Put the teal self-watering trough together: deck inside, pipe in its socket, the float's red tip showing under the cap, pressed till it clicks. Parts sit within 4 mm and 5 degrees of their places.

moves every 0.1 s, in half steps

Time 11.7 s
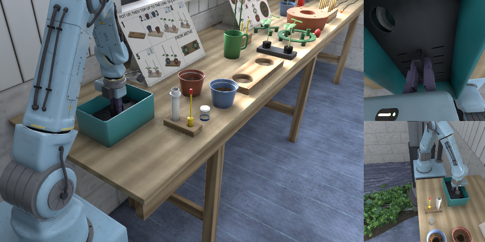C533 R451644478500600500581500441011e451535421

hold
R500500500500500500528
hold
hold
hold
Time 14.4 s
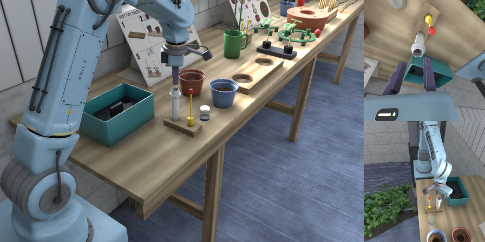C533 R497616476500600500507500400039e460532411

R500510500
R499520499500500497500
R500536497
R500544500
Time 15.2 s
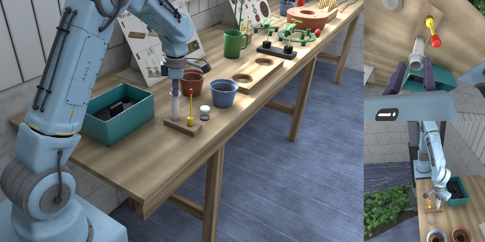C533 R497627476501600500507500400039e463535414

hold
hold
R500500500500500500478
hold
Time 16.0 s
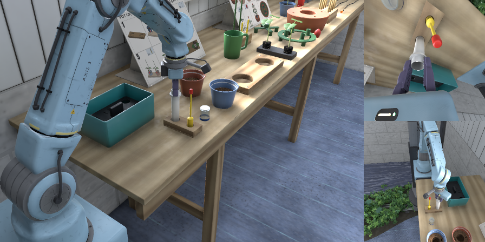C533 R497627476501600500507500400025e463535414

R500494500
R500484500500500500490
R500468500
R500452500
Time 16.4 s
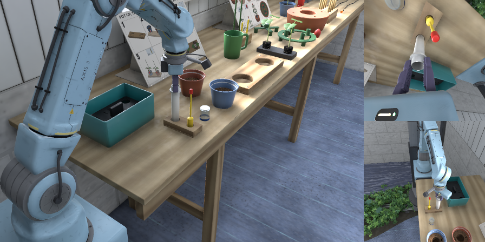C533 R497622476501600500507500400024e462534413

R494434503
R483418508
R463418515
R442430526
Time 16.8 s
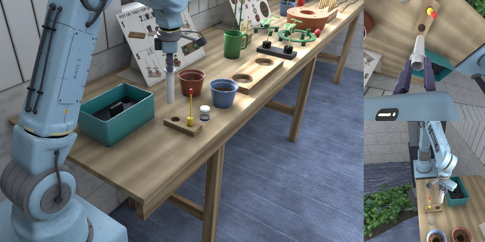C533 R491605479501600501507501400024e457530409

R424450535
R413472539
R408486541
R408496541
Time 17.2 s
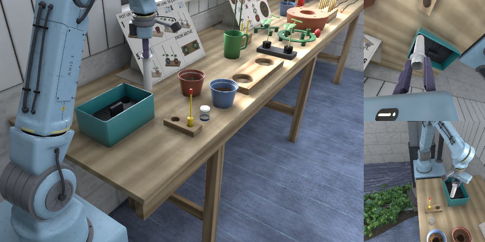C533 R473600487501600500507500400024e450529410

R412502540499500501500e471504524
R419504536
R434506531
R452508522501500501500
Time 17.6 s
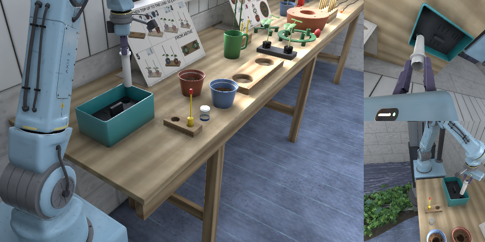C533 R456601495500600500507500400024e445531415

R473508512
R490506504
R499502501
hold
hold
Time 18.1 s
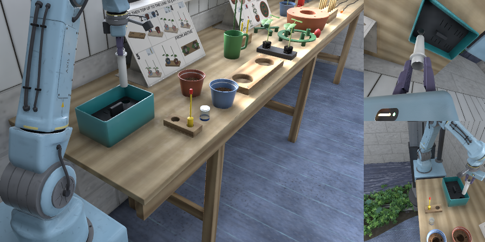C533 R454602496500600500507500400024e444531416

hold
R500510500
R500522500
R501536501499500499500
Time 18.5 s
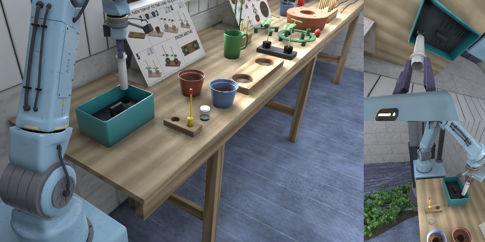C533 R454605496500600500507500400024e444531417

R501548501
R500552503
R501548501
R501540501
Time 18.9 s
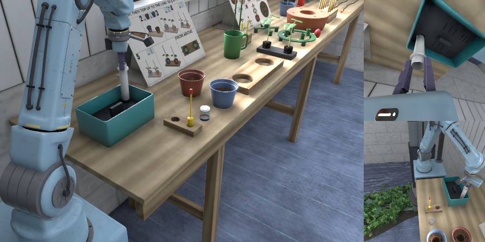C533 R454615496500600500507500400024e446533420

R500534500
R500528500
R500528500
R500528500
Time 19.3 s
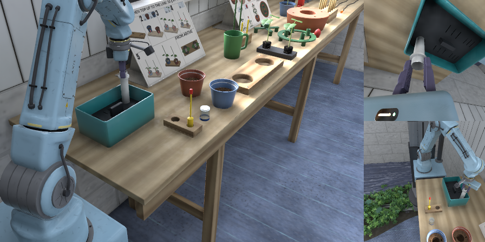C533 R454622496500600500507500400024e447535423

R500524500
R500518500
R500514500
R500508500
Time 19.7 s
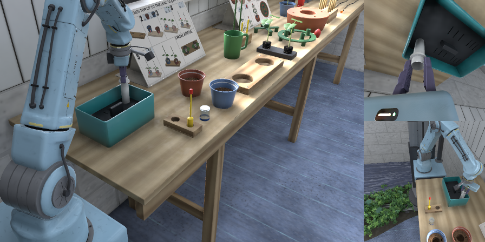C533 R454626496500600500507500400024e447536424

hold
hold
R500500500499500499515
R500500500499500499512
R500500500500500500500
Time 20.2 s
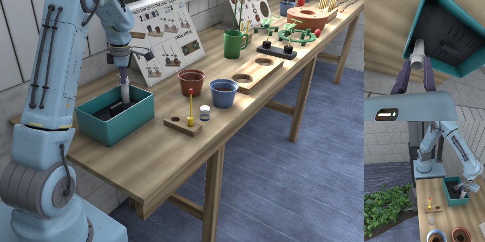C533 R454626496501600499507499400033e447536425

hold
R500494497
R500484494
R506466492
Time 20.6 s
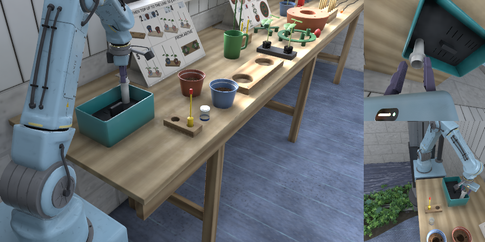C533 R454625496501600499507499400037e447535424

R514444492
R536438483
R562446470
R582460460
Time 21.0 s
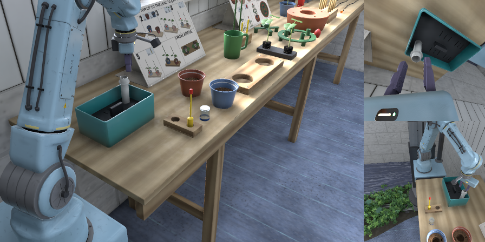C533 R462613492501600500507500400037e448532417

R590478456
R594492454
R598498453501500501500
R595500453
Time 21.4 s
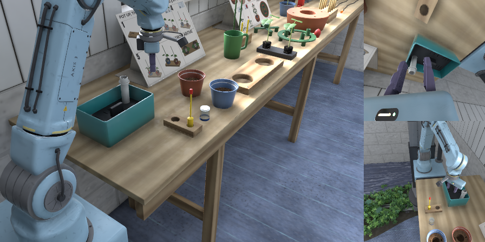C533 R483609482500600500507500400037e454530410

R594502454
R589504458
R582504462
R566506469
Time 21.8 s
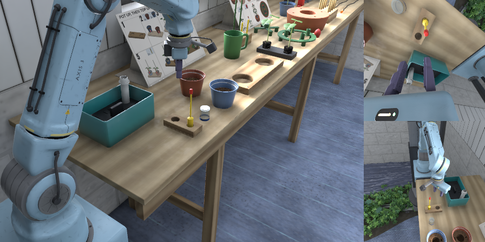C533 R502610473500600500507500400037e461531407

R551508475
R527508486
R512506495
hold
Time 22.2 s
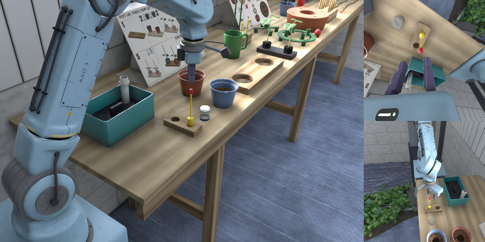C533 R509612469500600500507500400037e464532407

hold
hold
hold
R500508500501500501487
R500520497
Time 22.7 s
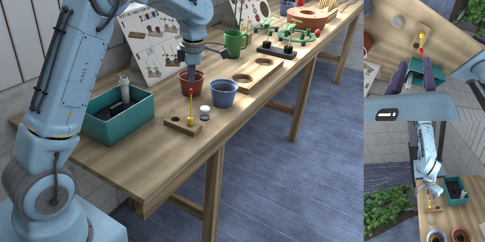C533 R509613469500600500507500400037e464532407

R501538499500500500500
R500546500
R500540503
R500526503
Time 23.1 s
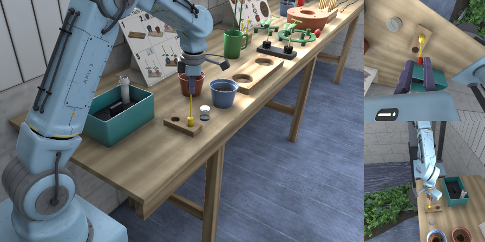C533 R509621469500600500507500400024e466534409

hold
R499504501
hold
hold
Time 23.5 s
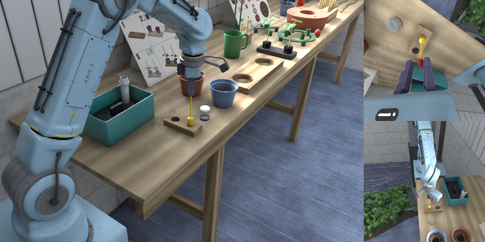C533 R509622470500600500507500400024e467534410

R500500500500500500477
hold
hold
hold
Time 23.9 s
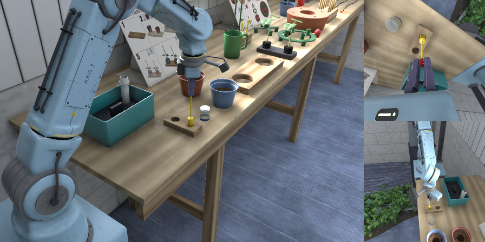C533 R509622469500600500507500400009e467534410

hold
hold
R500498500
R500488500
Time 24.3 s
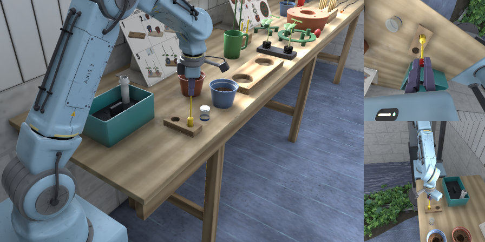C533 R509622470500600500507500400008e467534410

R500474500
R500456500e482490492
R497438503
R481422509
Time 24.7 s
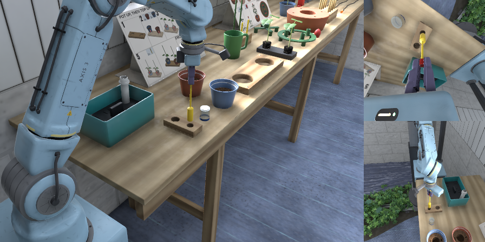C533 R509611470500600500507500400008e464532408

R464416517
R442424529
R426436538
R416452545
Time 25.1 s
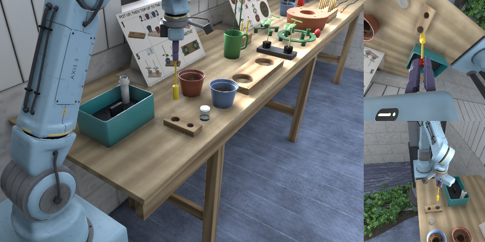C533 R495595477500600500507500400008e456529406

R410460547
R409468549
R406470548
R407470547
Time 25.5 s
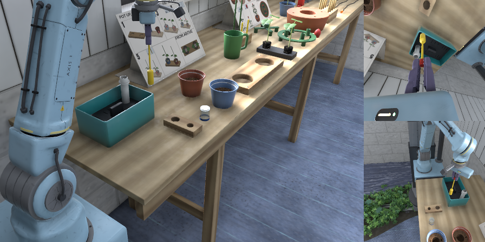C533 R475588487500600500507500400008e450529409

R409472546
R416480542
R425488539
R444500530
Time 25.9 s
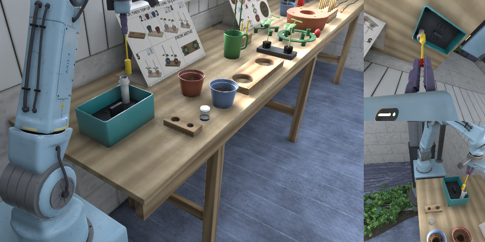C533 R457584496500600500507500400008e445530414

R465512518
R484512509
hold
hold
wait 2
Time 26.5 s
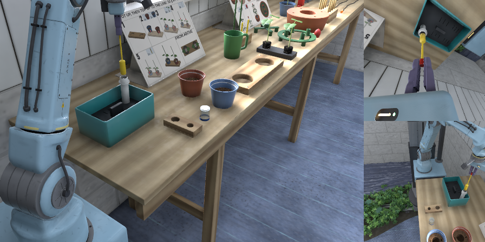C533 R454586498500600501507501400008e444531416

R500506500497500500500
R499514501
R500520503
R501520501
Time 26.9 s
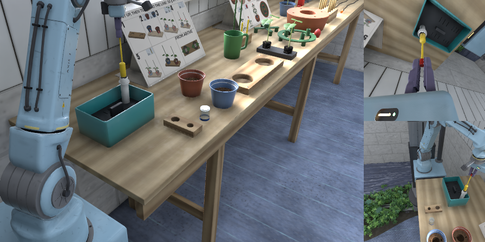C533 R454589498500600499507499400008e445531417

R500524500
R500530500
R500544500
R500560500
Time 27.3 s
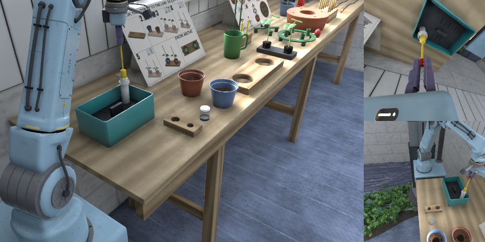C533 R454596498500600499507499400008e445532418

R500566500
R500570500
R500570500
R500568500
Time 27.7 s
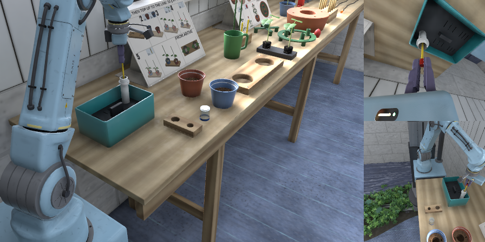C533 R454611498500600499507499400008e447534421

R500554500
R500540500
R500528500
R500518500
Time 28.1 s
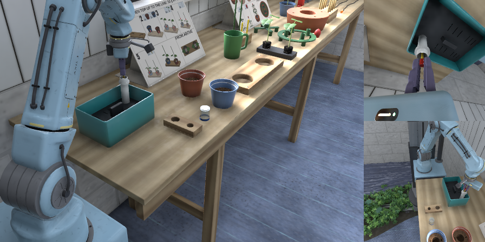C533 R454621498500600499507499400008e448536424

R500510500
hold
hold
R500500500500500500539
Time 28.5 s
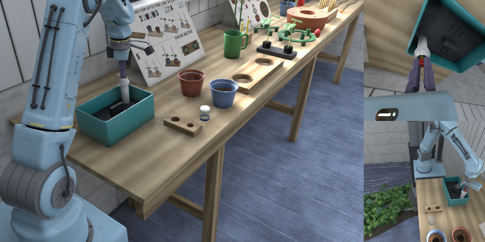C533 R454622498500600500507500400008e448536424

hold
hold
hold
hold
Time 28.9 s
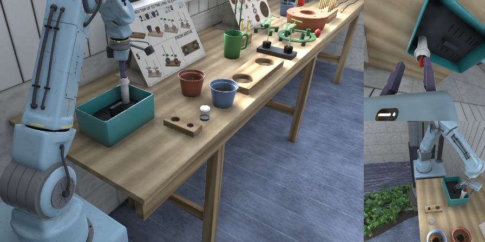C533 R454622498500600500507500400048e448536424

hold
R500498500
R500490497
R505480493
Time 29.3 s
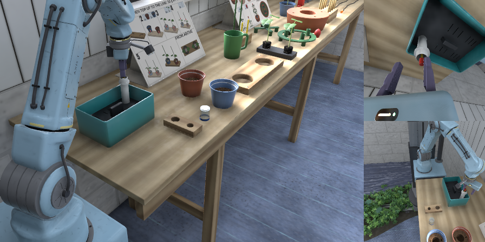C533 R454620498500600499507499400048e448536424

R529472490
R556472490
R581486485
R597504481
